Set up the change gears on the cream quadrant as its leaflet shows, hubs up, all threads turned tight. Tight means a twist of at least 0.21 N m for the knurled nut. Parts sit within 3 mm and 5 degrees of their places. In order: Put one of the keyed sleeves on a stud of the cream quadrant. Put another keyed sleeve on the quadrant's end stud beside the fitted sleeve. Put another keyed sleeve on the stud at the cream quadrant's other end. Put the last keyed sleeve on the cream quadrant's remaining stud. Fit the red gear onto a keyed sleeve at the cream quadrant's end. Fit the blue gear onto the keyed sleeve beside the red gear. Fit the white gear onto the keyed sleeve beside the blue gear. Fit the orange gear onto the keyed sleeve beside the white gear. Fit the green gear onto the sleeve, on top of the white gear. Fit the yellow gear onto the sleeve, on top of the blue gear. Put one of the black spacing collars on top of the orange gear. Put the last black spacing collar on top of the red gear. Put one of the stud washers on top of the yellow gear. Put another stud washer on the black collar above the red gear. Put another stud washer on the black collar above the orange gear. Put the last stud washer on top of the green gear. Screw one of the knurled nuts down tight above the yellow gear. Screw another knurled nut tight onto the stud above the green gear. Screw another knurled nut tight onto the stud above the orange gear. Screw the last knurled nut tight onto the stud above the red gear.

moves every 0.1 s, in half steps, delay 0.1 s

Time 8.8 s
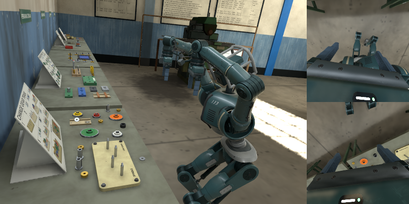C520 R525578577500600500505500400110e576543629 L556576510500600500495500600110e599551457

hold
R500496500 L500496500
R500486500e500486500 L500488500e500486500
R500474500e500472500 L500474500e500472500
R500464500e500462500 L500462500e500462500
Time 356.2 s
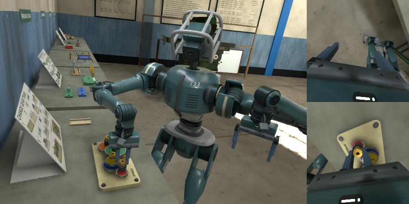C520 R482633432500600500401500487025e446584498 L596602419500600500417500556110e661577440

R500500500500598500500
R500500500500592500500
R500500500500580500500
R500500500498566500500
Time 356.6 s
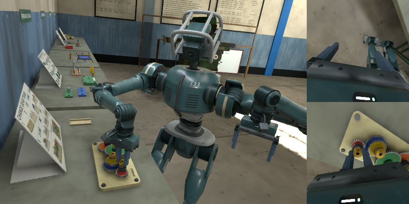C520 R482633432500600500417500556025e446585498 L596602419500600500417500556110e661577440

R500500500498550500500
R500500500500526500500
hold
hold
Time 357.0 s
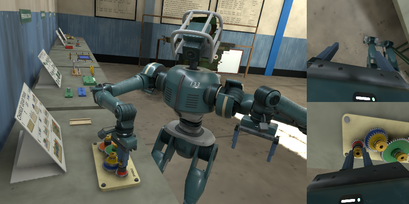C520 R482633432500600500436500577025e446586499 L596602419500600500417500556110e661577440

R500500500500512500500
R500500500500520500500
R500500500500514500500
hold
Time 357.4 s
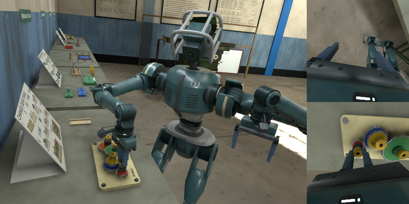C520 R482633432500600500443500582025e446586499 L596602419500600500417500556110e661577440

hold
R500500500500504500513
hold
hold
hold
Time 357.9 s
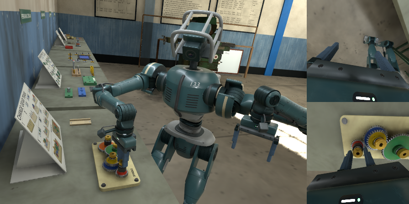C520 R482633432500600500444500583038e446586499 L596602419500600500417500556110e661577440

R500488500
R500466500
R509444507
R524426521
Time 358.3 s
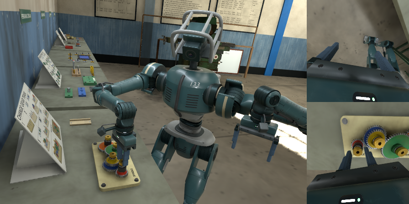C520 R482628432500600500445500583038e446583498 L596602419500600500417500556110e661577440

R538420536e490434504
R548420547e493418505
R552424548e495422509
R552432548e501438506
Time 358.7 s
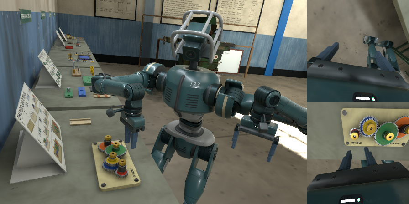C520 R491611440500600499444501583038e444568499 L596602419500600500417500556110e661577440

R543442542e507446503
R531458531e505454505
R519474517e503468506
R509490507e502486502
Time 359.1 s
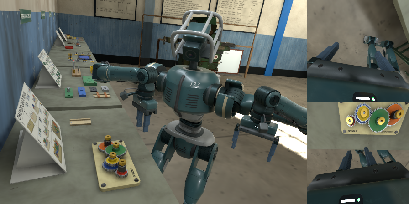C520 R499599448500600499444500583038e445558501 L596602419500600500417500556110e661577440

Re502494500
hold
hold
hold
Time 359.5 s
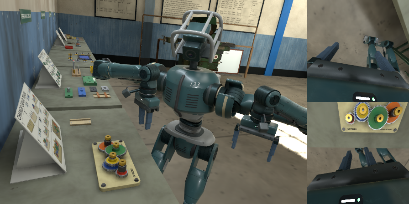C520 R500599449500600500444500583038e446557501 L596602419500600500417500556110e661577440

hold
hold
hold
hold
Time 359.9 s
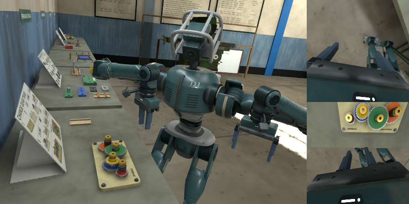C520 R500599449500600500444500583038e446557501 L596602419500600500417500556110e661577440

hold
hold
hold
hold
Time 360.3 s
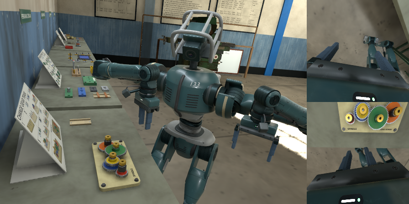C520 R500599449500600500444500583038e446557501 L596602419500600500417500556110e661577440

done
